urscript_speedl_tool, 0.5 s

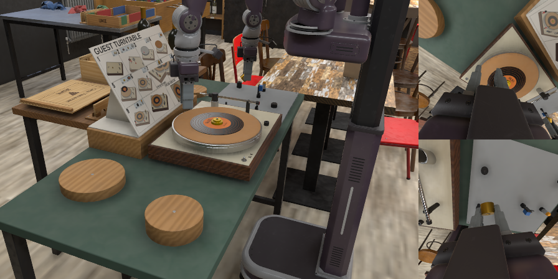R 161 467 1472, -2 100 0, -2 0 100, 28. L -55 397 1004, -1 100 1, -21 -1 98, 32. Base. Camera 608, 1 46 89, 100 -2 0

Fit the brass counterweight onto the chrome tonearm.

speedl(in_tool([0.132, -0.068, -0.007, 0.10, 0.57, 0.33]), a=5) # right
rq_move(205) # right
speedl(in_tool([-0.001, 0.000, 0.000, 0.00, 0.00, 0.00]), a=5) # left
rq_move(169) # left
set_base([0.000, 0.000, 0.000])
